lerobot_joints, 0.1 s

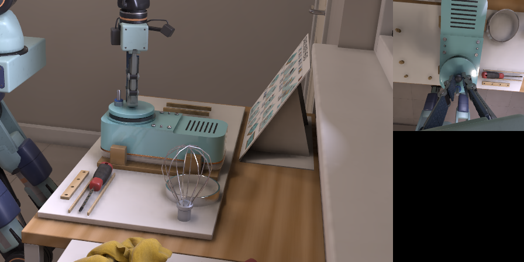R joints -12 19 -28 126 16 37 135, 395 -81 894, 0 1 -100, 30 -95 -1, 20. Torso joints 329. Base. Camera 685 -1514 1366, -8 93 -35, 99 11 6
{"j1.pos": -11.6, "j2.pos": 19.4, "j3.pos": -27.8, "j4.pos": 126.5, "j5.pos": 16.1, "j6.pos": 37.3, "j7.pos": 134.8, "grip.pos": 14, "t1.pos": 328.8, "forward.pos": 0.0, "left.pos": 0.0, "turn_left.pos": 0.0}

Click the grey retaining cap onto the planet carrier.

{"j1.pos": -11.7, "j2.pos": 19.3, "j3.pos": -27.8, "j4.pos": 126.6, "j5.pos": 16.0, "j6.pos": 37.3, "j7.pos": 134.9, "grip.pos": 25, "t1.pos": 328.6, "forward.pos": 0.0, "left.pos": 0.0, "turn_left.pos": 0.0}
